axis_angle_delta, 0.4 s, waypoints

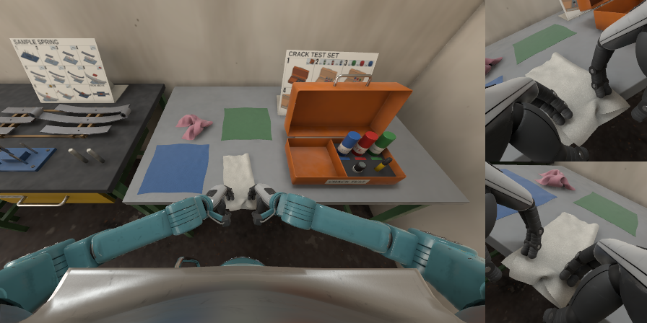R 336 -36 840, -10 34 -94, 99 14 -5, 45, tips 15 17 124, 21 76 125, 5 77 125. L 334 47 840, -6 -34 -94, -100 7 5, 45, tips 15 -17 124, 21 -76 125, 4 -77 125. Base. Head 0 54. Camera 126 0 1398, 58 0 -81, 0 -100 0

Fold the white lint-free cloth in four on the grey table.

right position: -0.2 0.0 0.0; rotation: 0.00 -0.99 -0.14 3.4; gripper: 5.0; thumb: 0.0 -0.2 0.0; index: 0.0 0.3 0.0; middle: -0.1 0.3 0.0
left position: -0.3 -0.1 -0.1; rotation: 0.01 -0.99 -0.14 3.7; gripper: 5.0; thumb: 0.0 0.2 0.0; index: 0.0 -0.3 0.0; middle: 0.0 -0.3 0.0
base: 0.0 0.0 0.0
